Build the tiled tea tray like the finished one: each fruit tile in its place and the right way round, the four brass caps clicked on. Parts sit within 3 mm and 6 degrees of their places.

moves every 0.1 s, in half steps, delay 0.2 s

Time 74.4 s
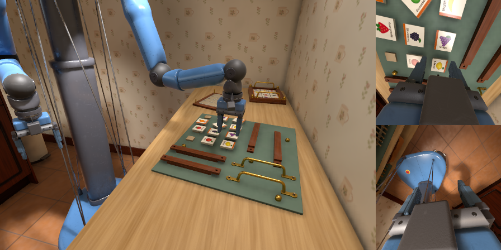C526 R375600404500600500423500437094e320531462 L538592424500600500592500460058e473547468

L500498496
L500498500500500500500
hold
L500502500
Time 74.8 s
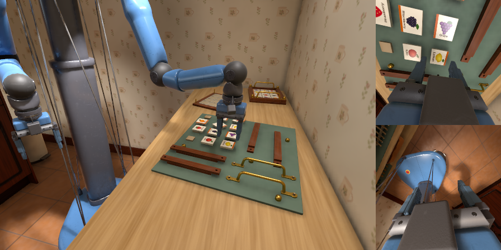C526 R375600404500600500423500437094e320531462 L538592419500600500592500461058e474546466

L502514499
L502526499
L503530501
L501530502
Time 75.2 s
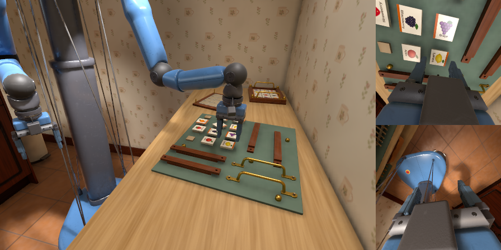C526 R375600404500600500423500437094e320531462 L538595419500600500592500461058e474546466

L500524500
L500516500
hold
hold
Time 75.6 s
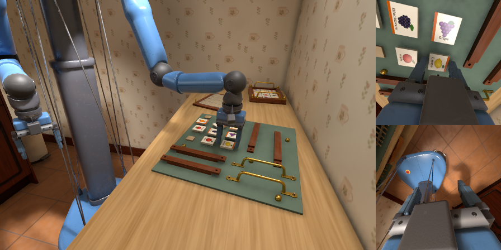C526 R375600404500600500423500437094e320531462 L538600419500600500592500461058e473546466

L500500500500500500486
hold
hold
hold
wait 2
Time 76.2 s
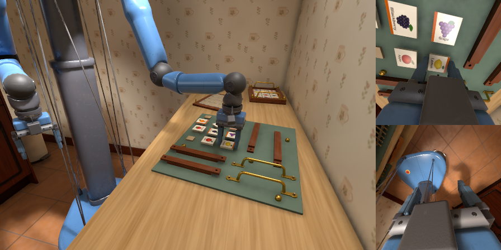C526 R375600404500600500423500437094e320531462 L538601419500600500592500461047e473546466

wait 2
L500486504
L501474515
L506462539500502500500
L508456567500504500500
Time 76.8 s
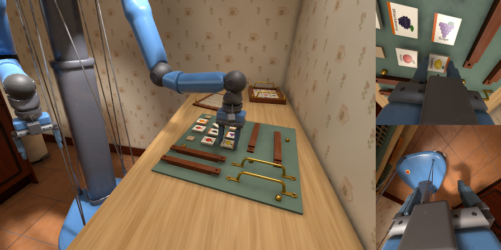C526 R375600404500600500423500437094e320531462 L538599420500600500592500461047e473546466

L512468594500504500500
L516486612500504500500
L515496619500506500500
L516500621502506499500
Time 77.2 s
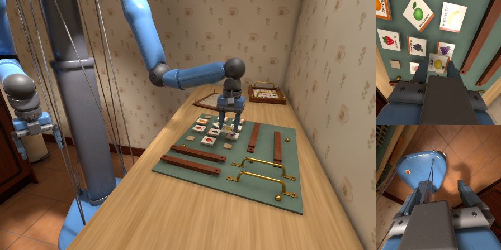C526 R375600404500600500423500437094e320531462 L540592437500600500591500459047e471548472

L516500621502506499500
L516500621501506502500
L516500621501506502500
L517500623502506499500
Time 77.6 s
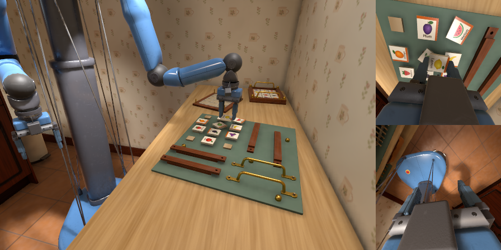C526 R375600404500600500423500437094e320531462 L544591463500600499589499454047e468550480

L517500623502506499500
L517500623502506499500
L517500623503506501500
L519500622503506501500
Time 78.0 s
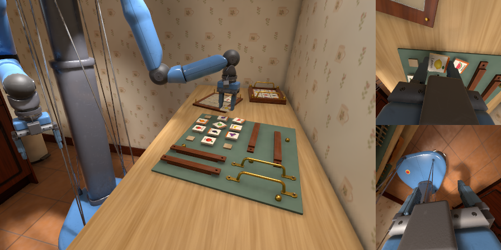C526 R375600404500600500423500437094e320531462 L547592490500600499587500450047e469550487

L519502622502506499500
L518506620502506499500
L516518608500506500500
L513526591500504500500
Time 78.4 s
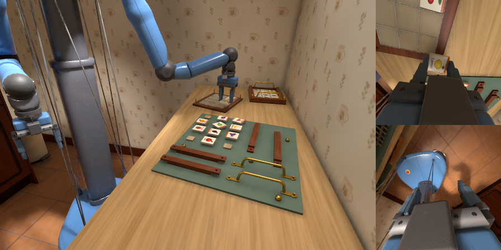C526 R375600404500600500423500437094e320531462 L551592516500600500584500446047e474548494

L509524560502504499500
L506518531
L502510513
hold
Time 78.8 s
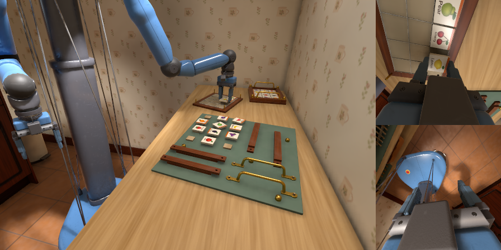C526 R375600404500600500423500437094e320531462 L553597533500600499583500444047e480545502

hold
hold
L502510499
L502518499
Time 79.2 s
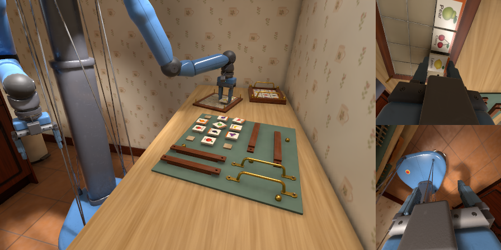C526 R375600404500600500423500437094e320531462 L553598534500600500582500443047e480545502

L500516500
L500510500500500500506
hold
hold
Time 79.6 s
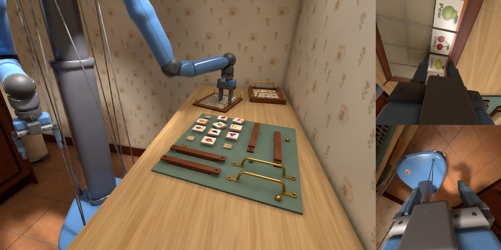C526 R375600404500600500423500437094e320531462 L553601534500600500583500444047e480545502

hold
L500500500
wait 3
L498488496500502500500
L497476488500508500500
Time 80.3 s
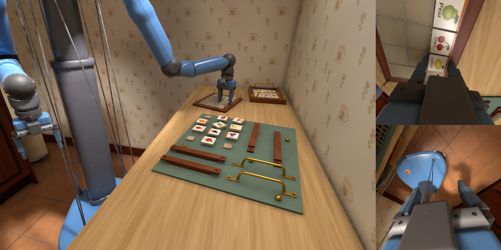C526 R375600404500600500423500437094e320531462 L553601534500600500583500444053e480544502

L493464468500522500500
L488458443500540500500
L483470419500558500500
L480484403500570500503
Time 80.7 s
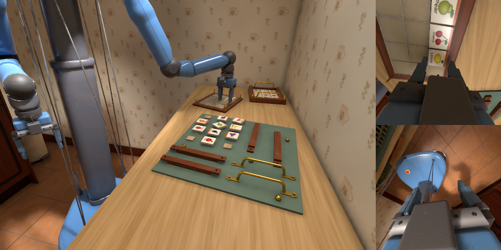C526 R375600404500600500423500437094e320531462 L553598532500600500580500440053e479545501

L478494395501576502500
L479498392500576500505
L479502392498576501500
L478502395498576501500
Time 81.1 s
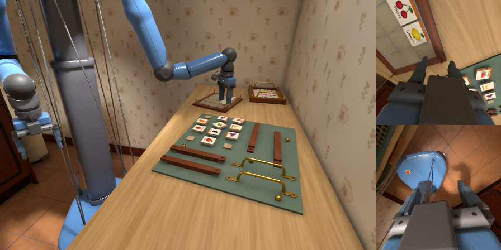C526 R375600404500600500423500437094e320531462 L549592511500600501538501407053e472549493

L480500403498570501500
L482500416498560501500
L487500442500542500500
L492500466500524500500
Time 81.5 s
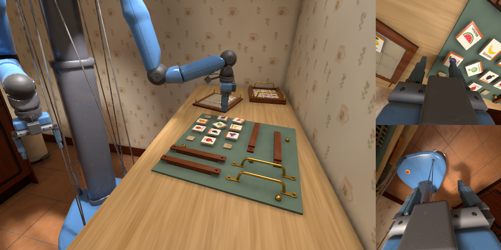C526 R375600404500600500423500437094e320531462 L544592488500600500482500402058e466551487

L498500486498510501500
hold
L501500502500500500500
hold
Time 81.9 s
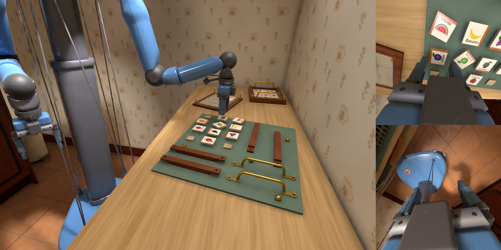C526 R375600404500600500423500437094e320531462 L542592479500600500461500408058e464551485

L500502500
L500512500
L501524502
L501530502
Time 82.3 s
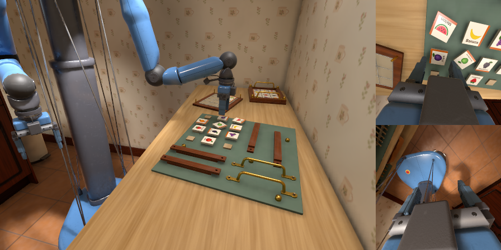C526 R375600404500600500423500437094e320531462 L542593479500600500461500408058e464551485

L501532502
L500524500
L500514500
L500506500
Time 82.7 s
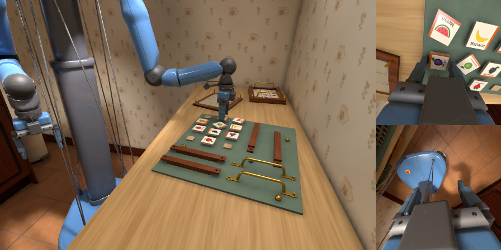C526 R375600404500600500423500437094e320531462 L542600479500600500461500408058e464551485

hold
hold
L500498500500500500486
hold
hold
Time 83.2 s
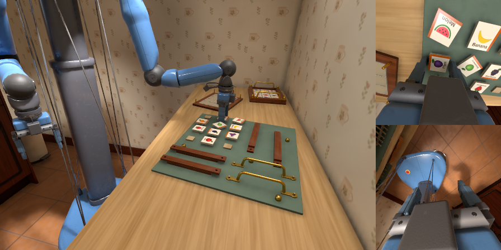C526 R375600404500600500423500437094e320531462 L542601479500600500461500408058e463551485

L500500500
hold
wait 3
L501490502500502500500
L501476506500508500500
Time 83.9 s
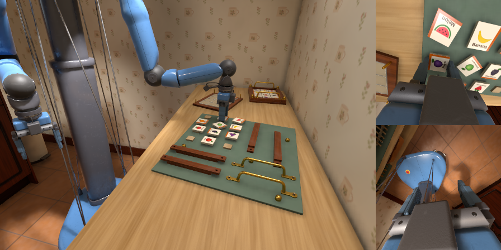C526 R375600404500600500423500437094e320531462 L542601479500600500461500408047e463551485

L501462521500524500500
L502456537500540500500
L505466551500558500500
L505482562500572500500
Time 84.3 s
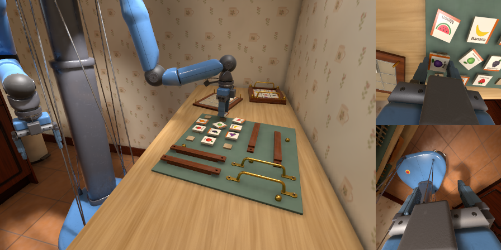C526 R375600404500600500423500437094e320531462 L543595483500600500449500414047e464551486

L506494568500576500500
L506498568500578500500
L506500568502580499500
L506498568502580499500
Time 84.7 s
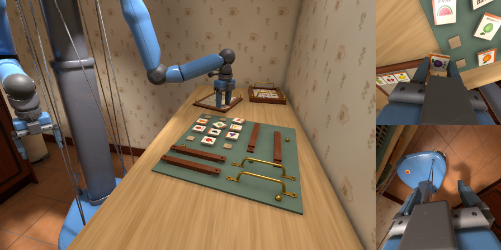C526 R375600404500600500423500437094e320531462 L544591496500600499412500452047e466551488

L506498568502580499500
L506500568502580499500
L506504564502576499500
L505508557500568500500
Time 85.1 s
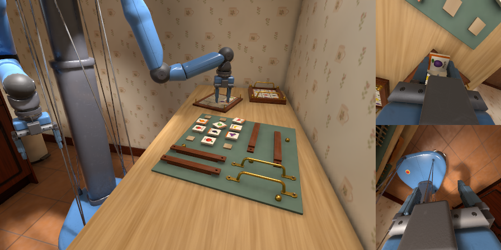C526 R375600404500600500423500437094e320531462 L545591511500600500401500510047e469550492

L503518543500550500500
L502526528502532499500
L500524513502516499500
L499516503500506500500
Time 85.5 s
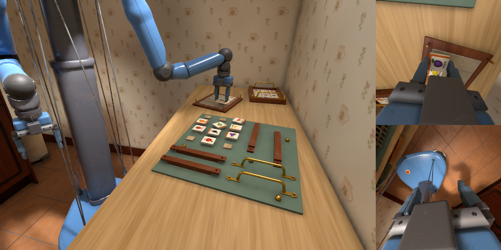C526 R375600404500600500423500437094e320531462 L546594523500600499415501552047e472548496

hold
L499502498
hold
hold
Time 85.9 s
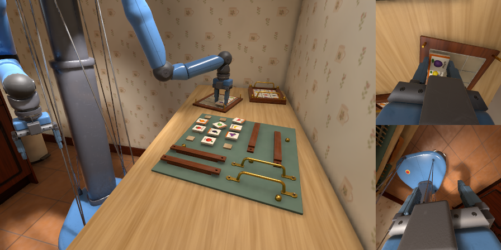C526 R375600404500600500423500437094e320531462 L546597524500600500417501556047e471549497

L500510500
L500518500
L500518500
L500512500500498500510
L500504500500498500506
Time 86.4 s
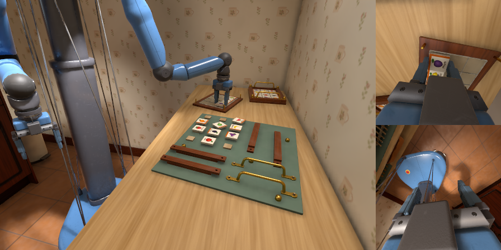C526 R375600404500600500423500437094e320531462 L546600524500600500417500556047e471549497

hold
hold
L500500500
hold
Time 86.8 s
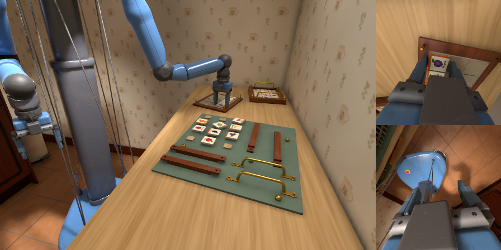C526 R375600404500600500423500437094e320531462 L546601524500600500417500556057e471549497

hold
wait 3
L500488500
L499476498
L496466491
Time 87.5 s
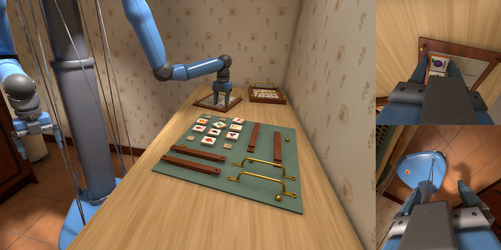C526 R375600404500600500423500437094e320531462 L546601524500600500417500556053e471549496

L490460478
L476470454500496500500
L463484433500494500503
L453494416501492502500
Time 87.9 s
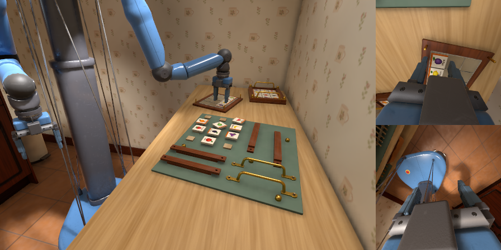C526 R375600404500600500423500437094e320531462 L545593520501600500417501555053e470549496

L448498405500492500505
L446502402498492501500
L446502402498492501500
L446500402500490500500
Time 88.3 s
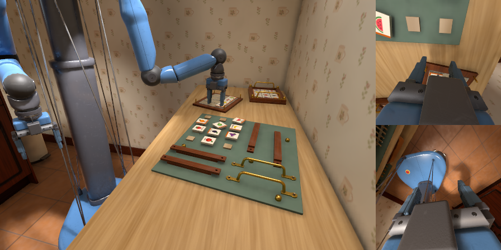C526 R375600404500600500423500437094e320531462 L534592501501600500414500550058e459552489

L447500403498490501500
L452500410498492501500
L459500424498494501500
L472502447498496501500
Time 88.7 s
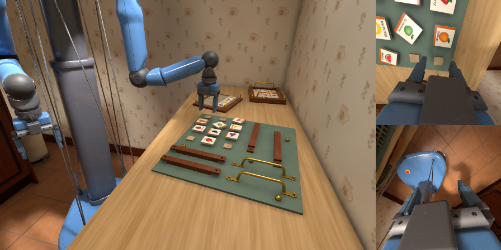C526 R375600404500600500423500437094e320531462 L522592480501600500410500544058e446553487

L484502468
L493500486498498501500
L498500496
hold
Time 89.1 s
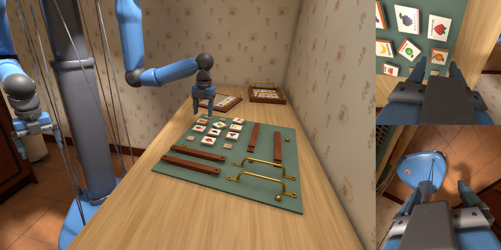C526 R375600404500600500423500437094e320531462 L517592470500600500409500542058e441553487

hold
L500512500
L500526500
L501532502
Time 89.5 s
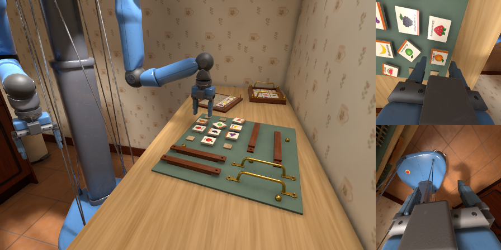C526 R375600404500600500423500437094e320531462 L517593469500600500409500541058e441553487

L499532503
L498524501
L500514500
L500506500
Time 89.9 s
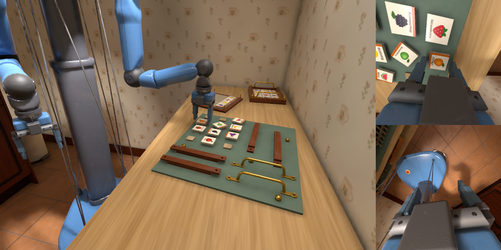C526 R375600404500600500423500437094e320531462 L517600470500600500409500541058e440553488

hold
hold
L500500500500500500486
hold
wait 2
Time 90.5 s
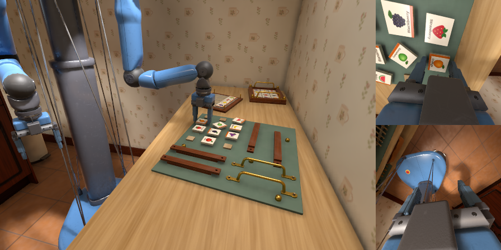C526 R375600404500600500423500437094e320531462 L517601470500600500409500541058e440553488

hold
hold
L502488504500498500500
L503474510500492500500
L509462529500474500500
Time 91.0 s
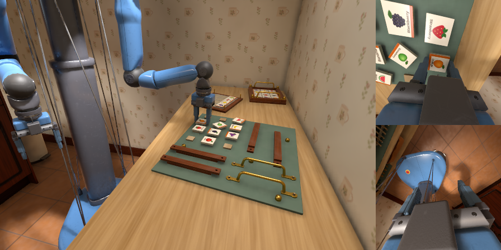C526 R375600404500600500423500437094e320531462 L517601470500600500409500541047e440553488

L515458550500456500500
L521468572500438500500
L526482585501426502500
L527494593501420502500
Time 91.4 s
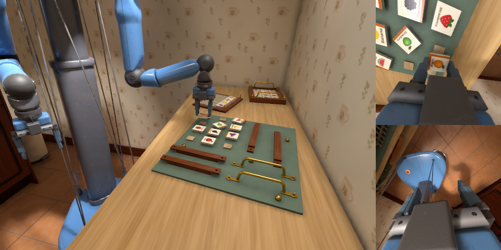C526 R375600404500600500423500437094e320531462 L519594476500600499403501524047e441553487

L528498595502420499500
L528500595502418499500
L530500594502418499500
L528500595501418502500
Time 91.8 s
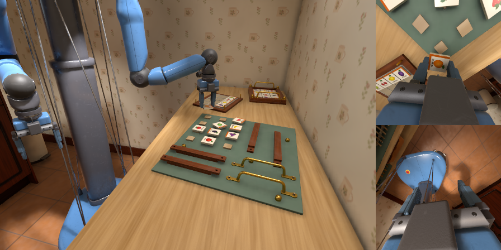C526 R375600404500600500423500437094e320531462 L524591496500600499406500466047e448553487

L528500595501418502500
L528500595502420499500
L528500595502420499500
L528498595502418499500
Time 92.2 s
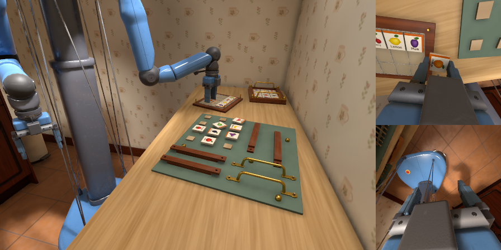C526 R375600404500600500423500437094e320531462 L531591517500600499444499417047e458552491

L530498594502418499500
L529498593500420500500
L528500595500418500500
L528502595502418499500
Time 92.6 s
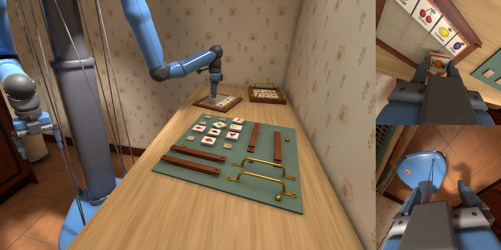C526 R375600404500600500423500437094e320531462 L537592538500600500503500400047e468549500

L528506591502422499500
L524518582500430500500
L520526568500440500500
L513524545502460499500
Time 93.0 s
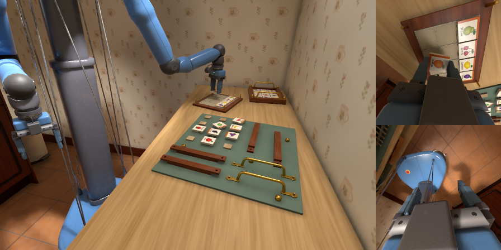C526 R375600404500600500423500437094e320531462 L543592558500600500560500420047e479543512

L509516522502480499500
L503508507502492499500
hold
hold
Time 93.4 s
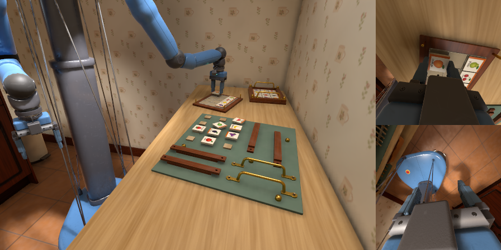C526 R375600404500600500423500437094e320531462 L546598569500600500582500443047e484538519

hold
L499510498
L497520499
L497518499
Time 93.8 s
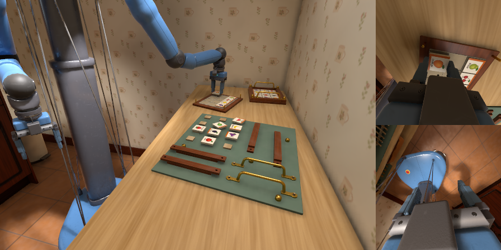C526 R375600404500600500423500437094e320531462 L546598569500600501583500444047e484538519

L500510500500500500506
hold
L500500500
hold
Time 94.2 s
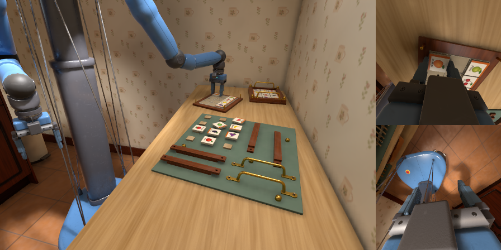C526 R375600404500600500423500437094e320531462 L546601569500600501583500444047e484538519

hold
hold
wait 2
L500488496
L498476486
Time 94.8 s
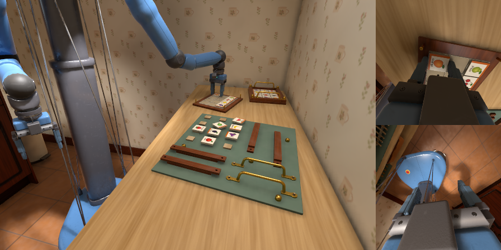C526 R375600404500600500423500437094e320531462 L546601569500600501583500444053e484538519

L493464463500498500500
L489460436
L488470410500496500500
L484484392498494501500
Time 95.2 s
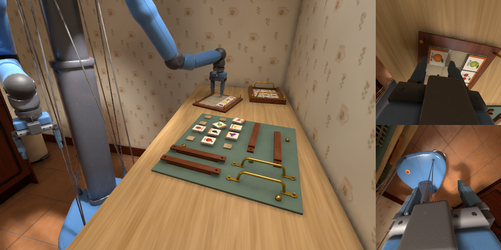C526 R375600404500600500423500437094e320531462 L546597565500600501583500445053e482540516

L482494384498494501500
L483500382
L483502382498496501500
L481502383498494501500
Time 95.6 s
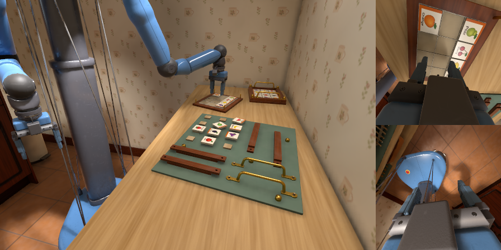C526 R375600404500600500423500437094e320531462 L542592543500600501585500448053e474547504

L482500380500494500500
L482500380500494500500
L483500382498496501500
L483502382498496501500
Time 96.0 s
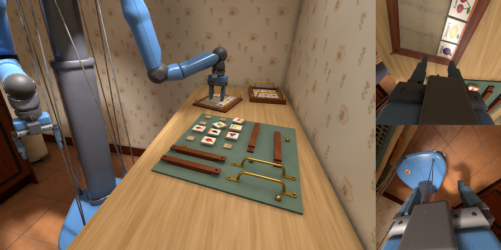C526 R375600404500600500423500437094e320531462 L539592518500600501587500451053e464551493

L483502382498494501500
L483500382498494501500
L483500382497494499500
L482500380
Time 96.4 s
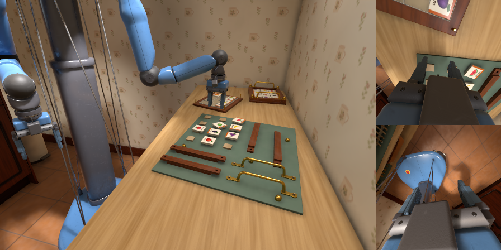C526 R375600404500600500423500437094e320531462 L535592495500600501589501454053e457552487

L482500380498496501500
L484500383498494501500
L486502393498494501500
L488502406
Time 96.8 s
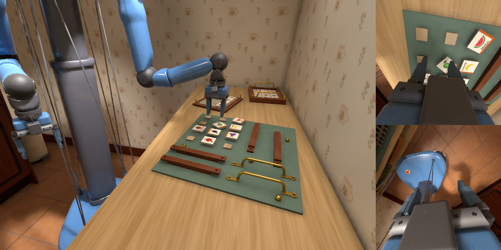C526 R375600404500600500423500437094e320531462 L531592466500600501591500457053e455552484

L490500434500498500500
L495500462
L498500483497498499500
hold
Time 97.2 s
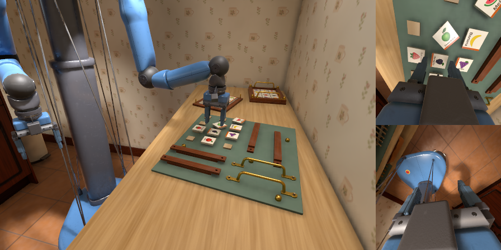C526 R375600404500600500423500437094e320531462 L528592446500600501592501460053e458552480

hold
hold
L500512500
L500526500
